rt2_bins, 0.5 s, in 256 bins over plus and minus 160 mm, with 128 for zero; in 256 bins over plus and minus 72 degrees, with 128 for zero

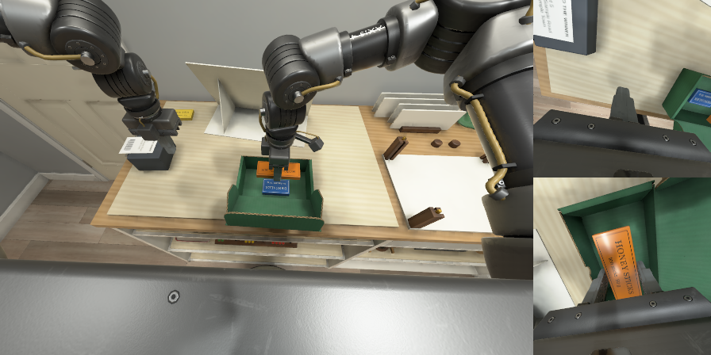R 436 -19 131, 0 0 -100, -100 3 0, 49. L 467 287 173, 0 0 -100, 0 -100 0, 0. Base. Head 2 57. Camera 120 1 580, 54 2 -84, 4 -100 0

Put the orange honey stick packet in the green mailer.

0 128 128 72 128 128 128 146 128 128 128 128 128 128 254 128 128 128 128 128
